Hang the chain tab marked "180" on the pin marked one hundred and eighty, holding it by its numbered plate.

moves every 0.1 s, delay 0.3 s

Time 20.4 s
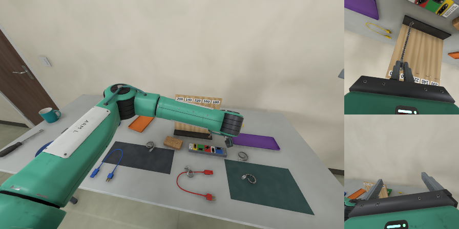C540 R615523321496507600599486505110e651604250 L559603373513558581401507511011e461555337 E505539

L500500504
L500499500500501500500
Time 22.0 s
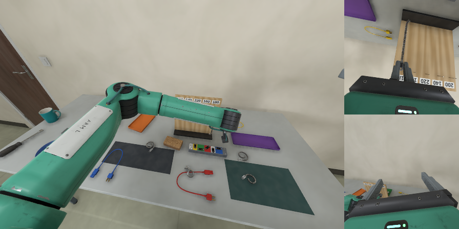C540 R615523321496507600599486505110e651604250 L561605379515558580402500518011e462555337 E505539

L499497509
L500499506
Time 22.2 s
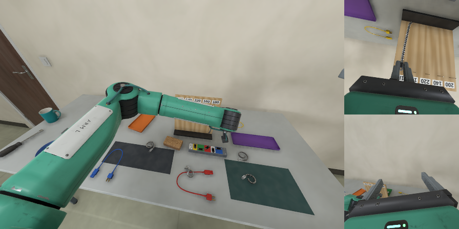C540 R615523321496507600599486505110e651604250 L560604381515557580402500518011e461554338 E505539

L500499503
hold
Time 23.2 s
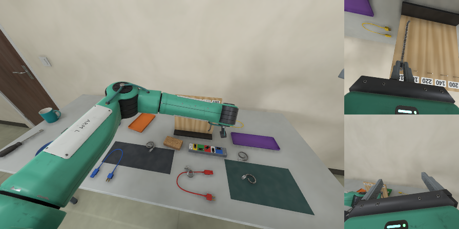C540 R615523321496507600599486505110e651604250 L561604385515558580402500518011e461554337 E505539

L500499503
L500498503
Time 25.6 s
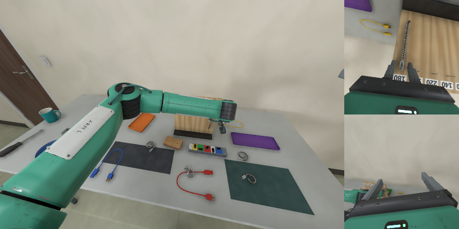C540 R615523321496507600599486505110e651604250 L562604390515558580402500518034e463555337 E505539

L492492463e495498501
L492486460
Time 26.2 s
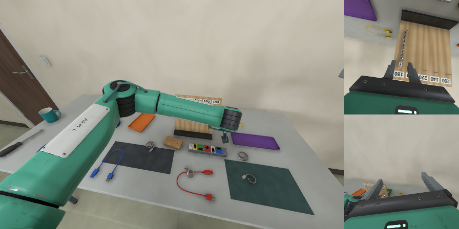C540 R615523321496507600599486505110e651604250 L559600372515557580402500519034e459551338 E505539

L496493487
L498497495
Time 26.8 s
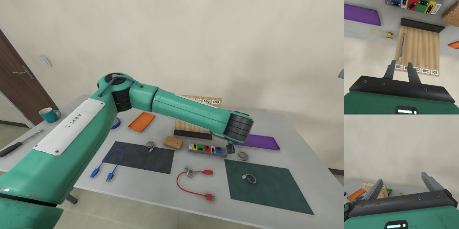C540 R615523321496507600599486505110e651604250 L556594359515558580402500518034e459547337 E505539

hold
hold
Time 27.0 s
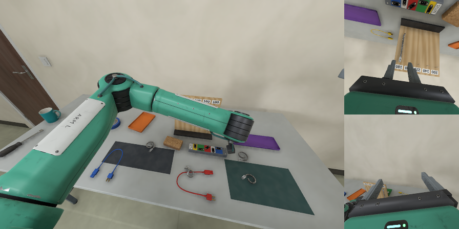C540 R615523321496507600599486505110e651604250 L556594359515558580402500518034e459547337 E505539

hold
hold
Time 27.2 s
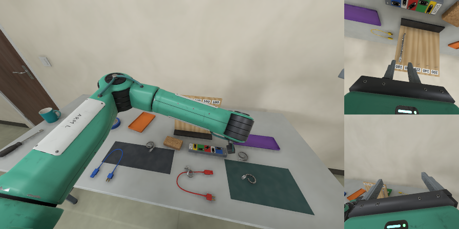C540 R615523321496507600599486505110e651604250 L556594359515558580402500518034e459547337 E505539

hold
hold
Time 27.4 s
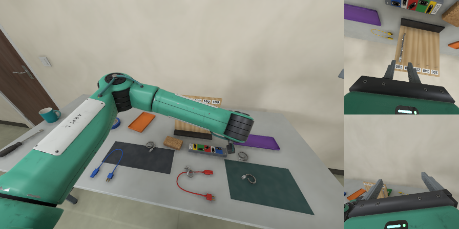C540 R615523321496507600599486505110e651604250 L556594359515558580402500518034e459547337 E505539

done
